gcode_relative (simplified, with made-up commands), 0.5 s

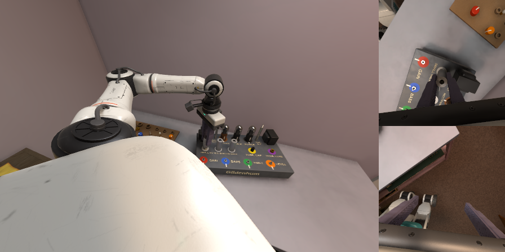R 330 -260 1092, 0 0 -100, 0 -100 0, 128. L 369 394 916, 0 0 -100, 4 100 0, 26. Base. Head 62 40. Camera 110 75 1339, 36 68 -64, 88 -47 0

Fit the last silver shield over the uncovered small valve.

T2 G91 G1 X-1.2 Y0.7 Z-20.0 A0.0 B0.0 C0.0 S0.0
